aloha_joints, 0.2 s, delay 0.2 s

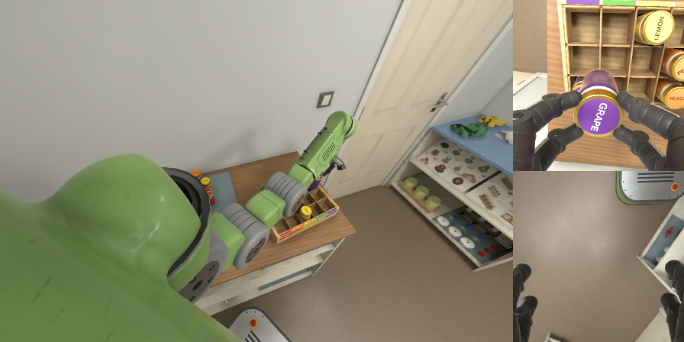R joints 30 -37 91 64 105 165 -15, 379 -370 1065, 0 0 -100, 0 100 0, 126, tips 18 -74 147, 18 74 147, -18 74 147, -18 -74 147. L joints 0 42 27 41 122 138 103, 672 220 1074, 3 9 -100, -92 38 1, 32, tips 19 24 147, 18 -24 146, -18 -22 146, -18 23 146. Torso joints 822. Base. Head 42 47. Camera 94 53 1669, 50 46 -73, 67 -74 0
[0.000, 0.730, 0.470, 0.719, 2.131, 2.411, 1.800, 0.25, 0.019, 0.024, 0.147, 0.018, -0.024, 0.146, -0.018, -0.022, 0.146, -0.018, 0.023, 0.146, 0.528, -0.640, 1.586, 1.118, 1.831, 2.877, -0.268, 1.00, 0.018, -0.074, 0.147, 0.018, 0.074, 0.147, -0.018, 0.074, 0.147, -0.018, -0.074, 0.147, 0.822, 0.000, 0.000, 0.000, 0.733, 0.822]

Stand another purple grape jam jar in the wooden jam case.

[-0.054, 0.834, 0.323, 0.696, 2.221, 2.286, 1.946, 0.14, 0.018, 0.007, 0.141, 0.018, 0.001, 0.137, -0.018, 0.001, 0.137, -0.018, 0.001, 0.138, 0.529, -0.644, 1.589, 1.120, 1.831, 2.878, -0.269, 1.00, 0.018, -0.074, 0.147, 0.018, 0.074, 0.147, -0.018, 0.074, 0.147, -0.018, -0.074, 0.147, 0.822, 0.000, 0.000, 0.000, 0.730, 0.821]
